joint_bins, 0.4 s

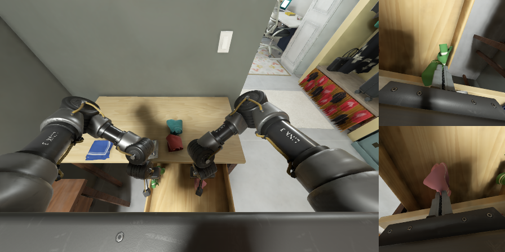R joints 77 -3 -126 115 -67 -33 28, 329 -58 811, 14 0 -99, 0 100 0, 3. L joints 75 21 -127 126 -65 -43 13, 326 194 810, 14 1 -99, 0 100 1, 3. Torso joints 813. Base. Head 0 52. Camera 126 2 1502, 61 0 -79, 0 -100 0

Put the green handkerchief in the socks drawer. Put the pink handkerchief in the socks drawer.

118 149 122 127 150 112 98 12 120 112 125 110 126 130 132 12 127 128 128 128 128 128
